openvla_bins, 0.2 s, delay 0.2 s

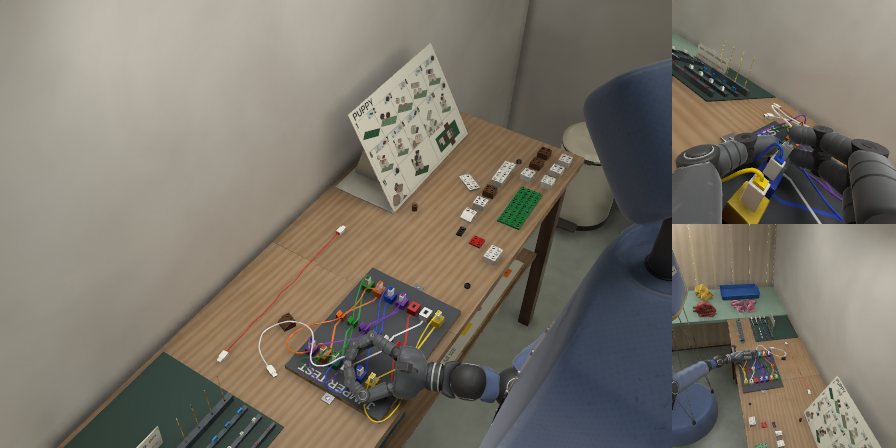R 23 301 1694, -96 -10 28, 20 -91 35, 11, tips 0 -18 159, 15 14 160, -15 17 162. Base. Camera 1445, -1 -72 -69

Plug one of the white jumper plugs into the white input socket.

128 127 128 128 128 128 32 128 126 127 128 130 128 128 129 128 128 128 128
